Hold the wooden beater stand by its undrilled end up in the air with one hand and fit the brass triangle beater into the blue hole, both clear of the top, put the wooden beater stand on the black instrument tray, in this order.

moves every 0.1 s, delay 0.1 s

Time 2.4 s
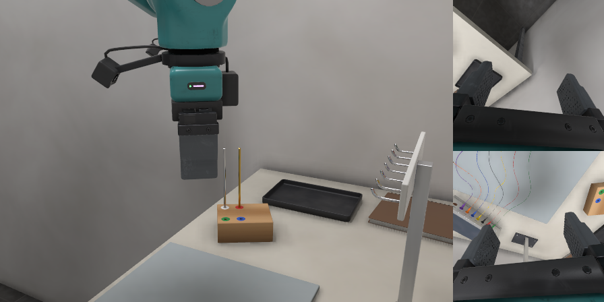C518 R490543371500600499488501599094 L483547501501600500488500599094

hold
R501500502500498500500 L500500500500501500500
R502500504500495500500 L501499499500503500497
R504501508500491500500 L503499497500505500500
R506501511500487500500 L504498495501507501500
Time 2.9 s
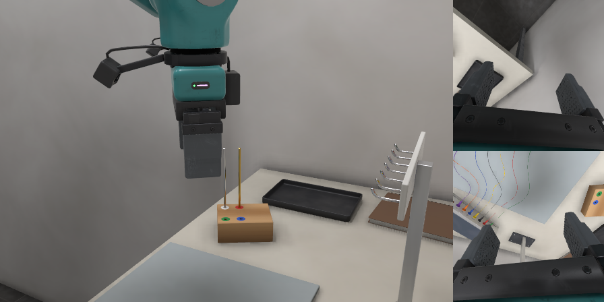C518 R490543372500600499483501599094 L483546501501600500491500600091

R508502514500483500500 L505498495501509501500
R509502515500482500500 L505498494500510500495
R509503516500482500500 L505498494500510500500
R509503516501481499500 L506497494501511501497
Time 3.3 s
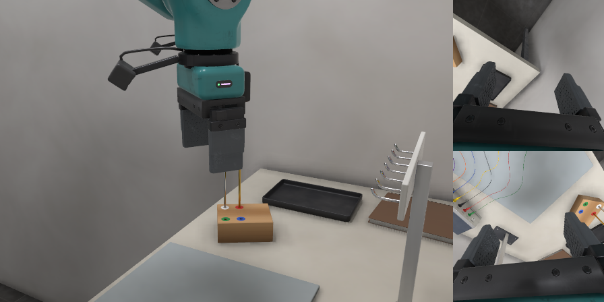C518 R495544379500600499455501589094 L486545498500600501507499600086

R509504516501481499500 L506498494501511501500
R509504516500482499500 L505498494501510501500
R509506516500481500500 L505497494501510500500
R509506515501481500500 L505497494500510500495
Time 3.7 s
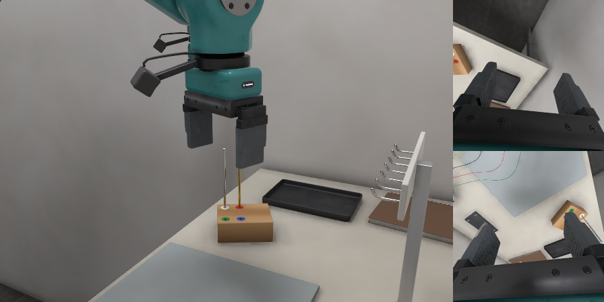C518 R498545385501600500434501575094 L488544496499600503521498598083

R509506515501482499500 L505498494500510501500
R509506516501481499500 L506498494501511501500
R509507516501481499500 L506497494501511500500
R509508515501482499500 L505498495501510501495
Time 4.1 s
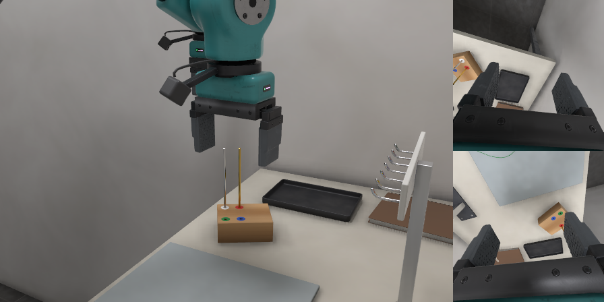C518 R503549393501600502414500550094 L490543493499600504538497592078

R509508515501482499500 L505498494501510501500
R509509516502481500500 L506498494500510501500
R508508515502481499500 L505497494500510500500
R508509515502481499500 L505498494501511500495
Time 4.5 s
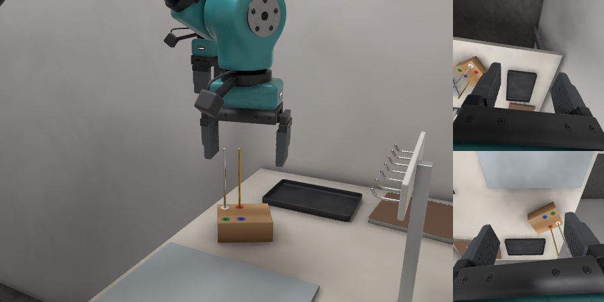C518 R507552400501600504403500523094 L493542490498600505552497585073

R508509515502482500500 L505497494501510501500
R508511515502482500500 L506498494500510501500
R508509514502482500500 L505497494500510500500
R508509514503481500500 L505498494501510500495
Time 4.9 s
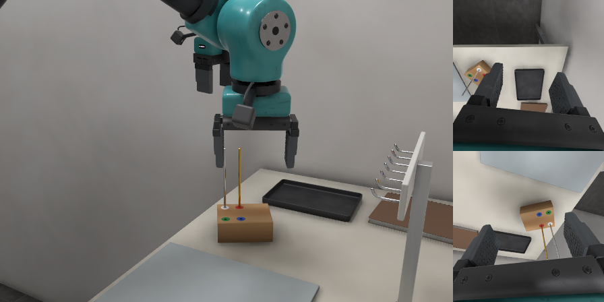C518 R510556406500600507400500495094 L495541488498600506565496576068

R508510514503482500500 L506498494501511501500
R508511514503482500500 L506498494501511501500
R507511514503481501500 L505497494501510501500
R506510513503481501500 L505497494500510501495
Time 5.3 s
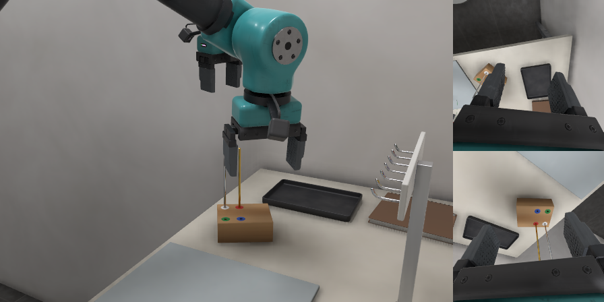C518 R513560411497599511404500471094 L497540485498600508575496566063

R506511513503482501500 L506498495500510500500
R506511513503482501500 L506498495501510500500
R506511513503481501500 L506498494501511501500
R505511512503482502500 L505498493501511501495
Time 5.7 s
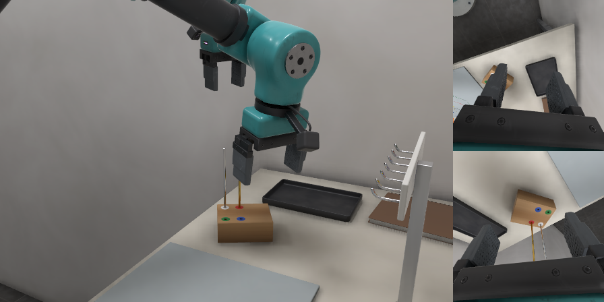C518 R516565417491599513416500445094 L499539483499600509585496553058

R505511511503482503500 L505497494500510500500
R505511511503482503500 L505497494500510500500
R504511512503482503500 L506498494501510501500
R504511511503482503500 L506498494501510501495
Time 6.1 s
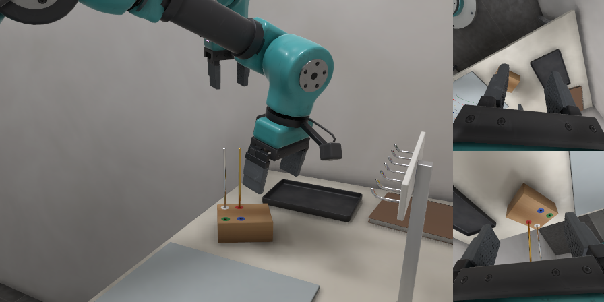C518 R518570422483598514435500424094 L502538480499599510592497539053

R504511510503482504500 L506498495500510501500
R503511510502482504500 L505497494500511500500
R503511509502482504500 L505497494501511500500
R503510509502482504500 L505497494501510501495
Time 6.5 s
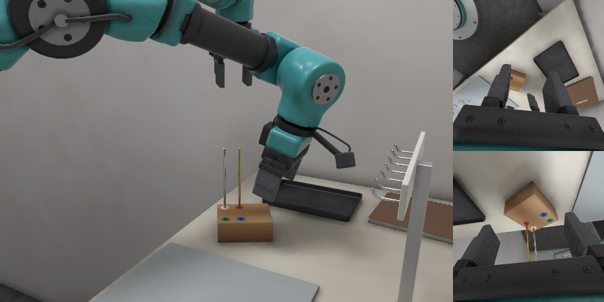C518 R520574426474596512458500409094 L504536477500599511597497524048

R502510508502482505500 L506498494501510501500
R501509508501482506500 L506498494500511500500
R502510507501482506500 L506498494500510500500
R502510507501483505500 L505498495501509501497
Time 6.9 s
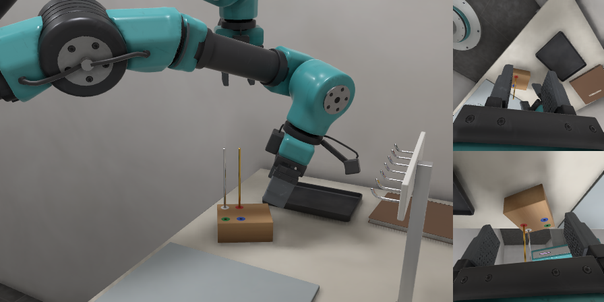C518 R521579430464593505485500401094 L506535475501599512600498508043

R501508506500487504500 L504498495501508501500
R500505504500491503500 L503498497500506500500
R500503502500495502500 L502499498500503500500
hold
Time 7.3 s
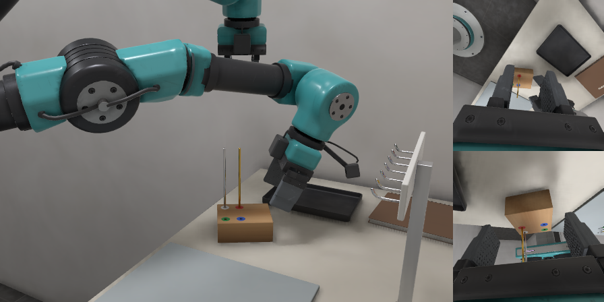C518 R521581432458591499503500400094 L508535473502599513600499497040

hold
hold
R499501499
R496506499500500501500
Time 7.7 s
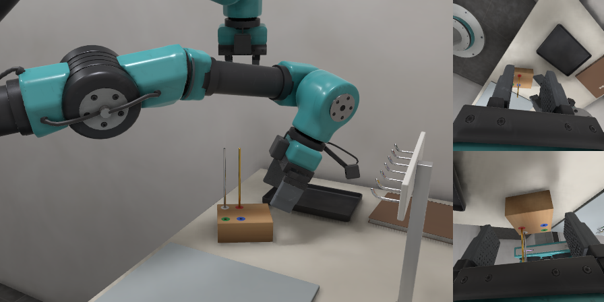C518 R521582432458591499503500400094 L508535473502599513600499497040

R492511499500500503500
R488517500500500505500
R485520500500500506500
R485521499500500506500
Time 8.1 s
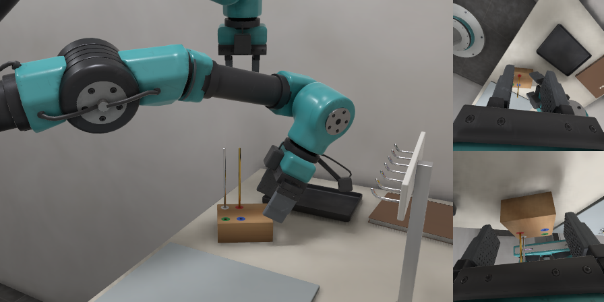C518 R517588432453588499503500400094 L508535473502599513600499497040

R487519499500500505500
R490515500500500504500
R492511500500500503500
R496506500
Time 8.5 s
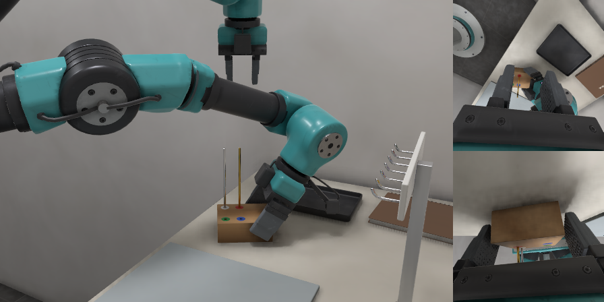C518 R512596432446584499503500400094 L508535473502599513600499497040

hold
R500500500
R500500499500500500468
hold
R500500500
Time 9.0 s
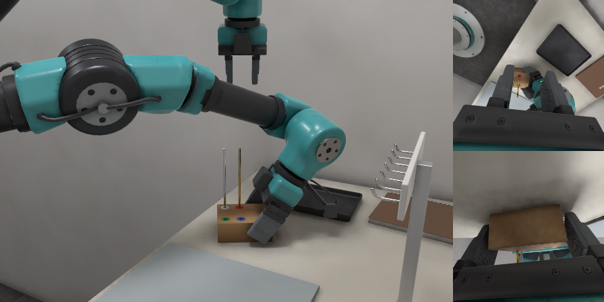C518 R511596432446584499503500400089 L508535473502599513600499497040

hold
hold
hold
hold
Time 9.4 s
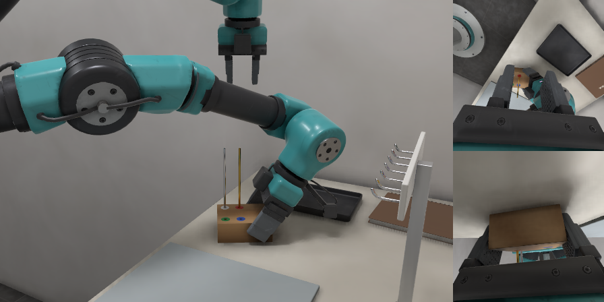C518 R511596432446584498503500400080 L508535473502599513600499497040

hold
R500495501500502500500
R500489501500504500500 L501500498
R500482502500507500500 L503499497500501500500
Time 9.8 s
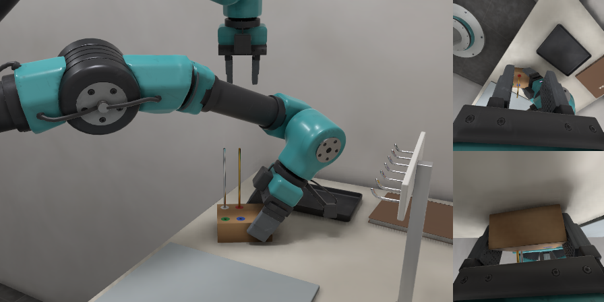C518 R511596432446584499502500400080 L508535473502599513600499497040

R500479503500511501500 L504499496500502500500
R500480504500514501500 L504499495
R500486505500516501500 L505499494500501500500
R500491505500518501500 L505498495500502500500
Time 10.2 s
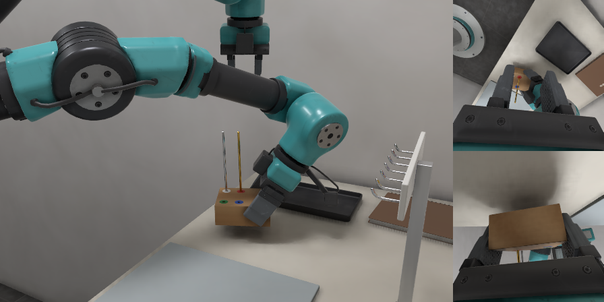C518 R511588433446584507486500401080 L510534471502599513600499496040

R500494504500518500500 L504498495500502500497
R500495504500518500500 L504499495
R501494505500518500500 L505499495500501500500
R501494505500518500500 L505499495500502500500
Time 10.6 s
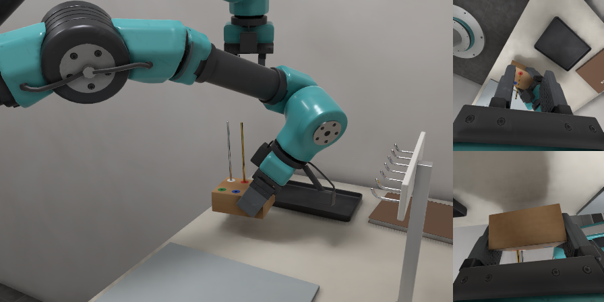C518 R511585435450584522460500408080 L512534469502599513600499493037

R501494505501518501500 L505499494
R501494504501518501500 L505499495500501500500
R501494504500518500500 L505498495500502500500
R501494505500519500500 L504498494
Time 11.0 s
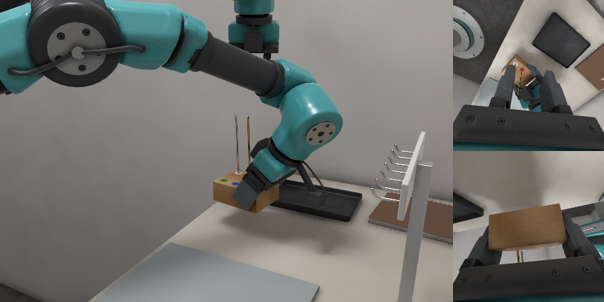C518 R511583437458584535436500423080 L514533466502599513600499491037

R501494504500518500500 L504499494501501500497
R501494504500518500500 L505499495501502500497
R501494504500518500500 L505499495500502500500
R501495504500518500500 L505499495
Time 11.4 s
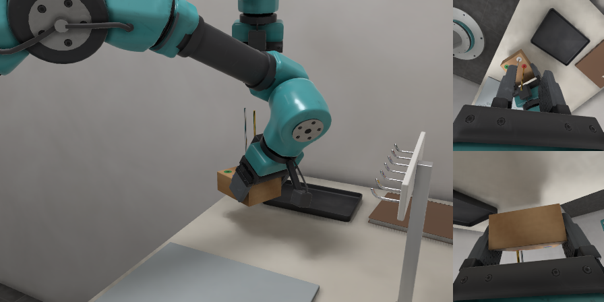C518 R512581439470584545417500444080 L516532464502599514599499488034

R501494504500518500500 L504499495500501500500
R501494504500518501500 L505498495500502500500
R502494503501518500500 L505498495500502500500
R502495503501518500500 L505499495
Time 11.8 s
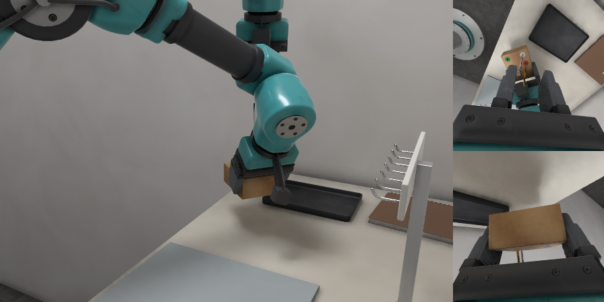C518 R512579442485584552404500472080 L518532461503599513599499486034

R501494503500518500500 L504499495500501500500
R501494503500518500500 L505499494500502500500
R502494503500518500500 L505498494500502500500
R502495503500518500500 L505499495
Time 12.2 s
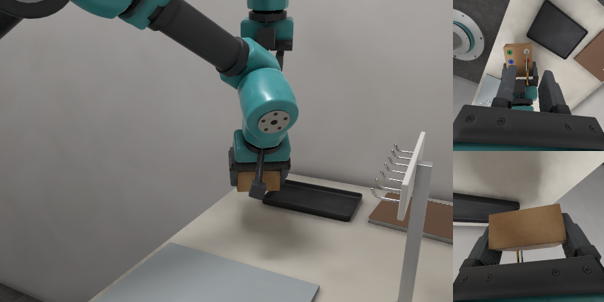C518 R513577443498584554400500496080 L520531459503599513599499484034

R501494503500518500500 L504499495500501500497
R501495502500518500500 L504499494500502500500
R501495502500518500500 L505498495500502500500
R501495502500518500500 L505499495
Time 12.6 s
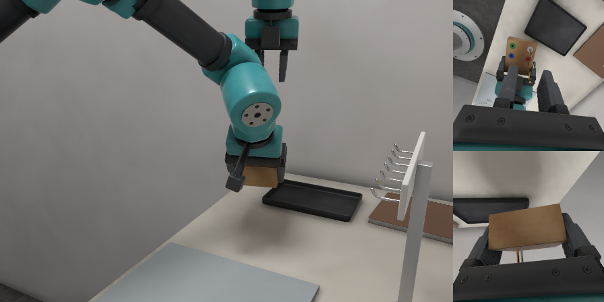C518 R514574444515584552404500527080 L522531457503599513598500481031

R501495503500518500500 L505499495501501500500
R501495502500518500500 L505498495501502500500
R501496501500516500500 L504499496
R501496501500512500500 L503500496500501500500
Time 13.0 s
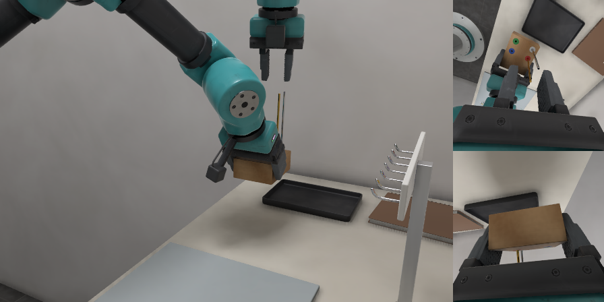C518 R514573445527584547413500549080 L524530455503599514598500480031

R501497501500508500500 L502500497
R500498500500504500500
hold
hold
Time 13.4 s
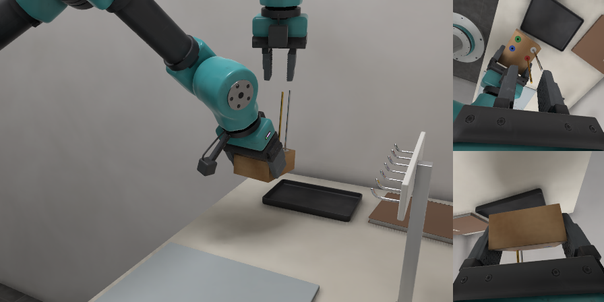C518 R515572446532584543420500560080 L525530454503599514598500479031

hold
L500503494499500500496
R500499500501500499500 L500508488499500501491
L500514483
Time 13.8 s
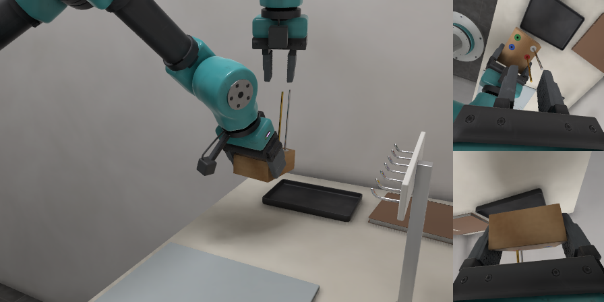C518 R514572445533584543420500560080 L525531451503599513598500479022

L500518482499500501500
L499522487
L499523496
L499520499
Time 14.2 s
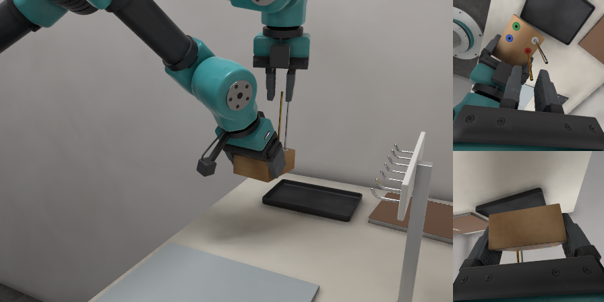C518 R514572445533584544420500560080 L524540446502599512598501479022

L500514500
L500507500
hold
hold
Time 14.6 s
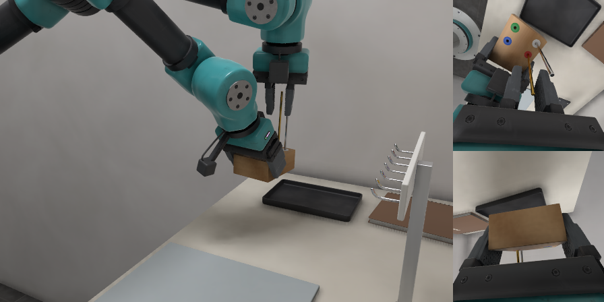C518 R514572445533584544420500560080 L524544446502599512598501479022

L500499500500500500478
hold
hold
hold
hold
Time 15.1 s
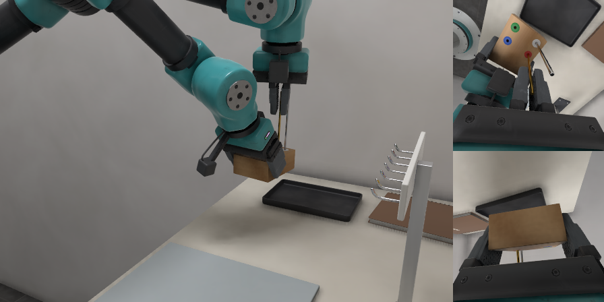C518 R514572445533584544420500560080 L524544446502599512598501479004

hold
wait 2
L500495500
L500490500
L500483500
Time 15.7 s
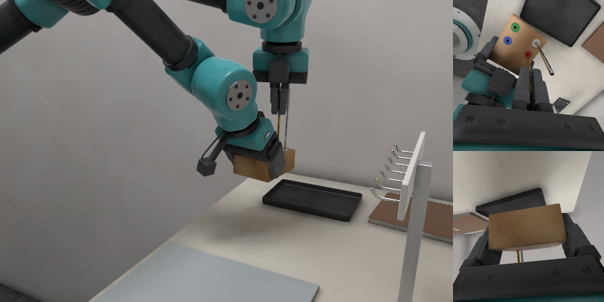C518 R514572445533584544420500560080 L524544446502599512598501479003

L500479500
L498479501
L495482504
L487489510
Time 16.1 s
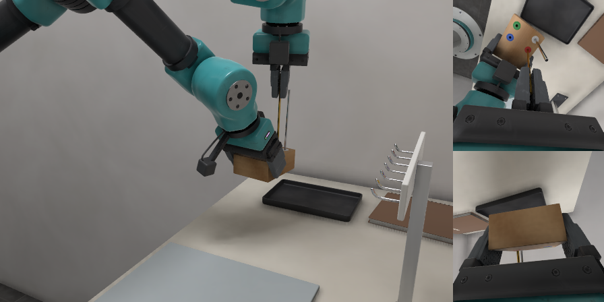C518 R514572445533584544420500560080 L524535446502599512598501479003

L481497514
L480502515
L484505511
L491505506
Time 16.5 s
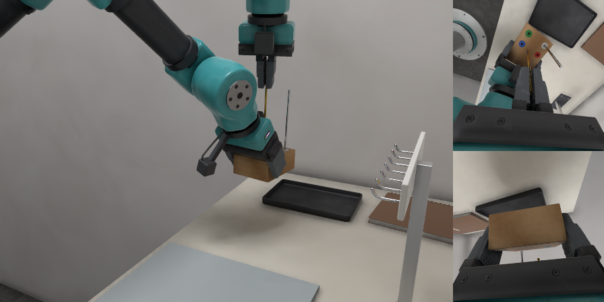C518 R514572445533584544420500560080 L516534452502599512598501479003

L497505502
hold
L500501500
hold
